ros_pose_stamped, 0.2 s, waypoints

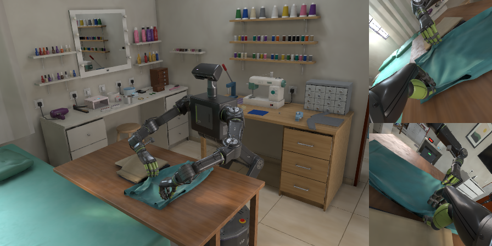R 535 49 821, 0 23 -97, -2 97 23, 32, tips 15 24 124, 21 71 125, 4 70 125, -12 67 122, -28 70 109. L 594 288 820, 4 -15 -99, -23 96 -15, 0, tips 15 -40 125, 21 -52 126, 3 -49 126, -12 -47 122, -28 -49 109. Base. Camera 1264 1335 1644, -57 -75 -34, -79 62 -5
right_pose: {position: {x: 0.5348, y: 0.0492, z: 0.8208}, orientation: {x: 0.008, y: -0.993, z: -0.114, w: 0.000}}
right_gripper: {position: 0.0316}
right_thumb: {thumb_x: 0.0152, thumb_y: 0.0239, thumb_z: 0.1242}
right_index: {index_x: 0.0212, index_y: 0.0709, index_z: 0.1250}
right_middle: {middle_x: 0.0038, middle_y: 0.0701, middle_z: 0.1247}
right_ring: {ring_x: -0.0123, ring_y: 0.0675, ring_z: 0.1216}
right_little: {little_x: -0.0281, little_y: 0.0705, little_z: 0.1093}
left_pose: {position: {x: 0.5945, y: 0.2882, z: 0.8197}, orientation: {x: -0.117, y: 0.990, z: -0.075, w: 0.009}}
left_gripper: {position: 0.0000}
left_thumb: {thumb_x: 0.0148, thumb_y: -0.0400, thumb_z: 0.1250}
left_index: {index_x: 0.0214, index_y: -0.0524, index_z: 0.1260}
left_middle: {middle_x: 0.0026, middle_y: -0.0486, middle_z: 0.1257}
left_ring: {ring_x: -0.0122, ring_y: -0.0470, ring_z: 0.1217}
left_little: {little_x: -0.0276, little_y: -0.0487, little_z: 0.1091}
base: {forward: 0.0000, left: 0.0000, turn_left: 0.000}

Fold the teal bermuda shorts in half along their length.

right_pose: {position: {x: 0.5344, y: 0.0494, z: 0.8225}, orientation: {x: 0.008, y: -0.995, z: -0.104, w: 0.002}}
right_gripper: {position: 0.0328}
right_thumb: {thumb_x: 0.0148, thumb_y: 0.0227, thumb_z: 0.1244}
right_index: {index_x: 0.0205, index_y: 0.0699, index_z: 0.1257}
right_middle: {middle_x: 0.0039, middle_y: 0.0706, middle_z: 0.1252}
right_ring: {ring_x: -0.0127, ring_y: 0.0708, ring_z: 0.1213}
right_little: {little_x: -0.0273, little_y: 0.0720, little_z: 0.1096}
left_pose: {position: {x: 0.5945, y: 0.2881, z: 0.8198}, orientation: {x: -0.117, y: 0.990, z: -0.075, w: 0.009}}
left_thumb: {thumb_x: 0.0190, thumb_y: -0.0706, thumb_z: 0.1104}
left_index: {index_x: 0.0196, index_y: -0.0354, index_z: 0.1188}
left_middle: {middle_x: 0.0047, middle_y: -0.0396, middle_z: 0.1208}
left_ring: {ring_x: -0.0122, ring_y: -0.0474, ring_z: 0.1217}
left_little: {little_x: -0.0280, little_y: -0.0492, little_z: 0.1090}
base: {forward: 0.0001, left: -0.0001, turn_left: 0.000}
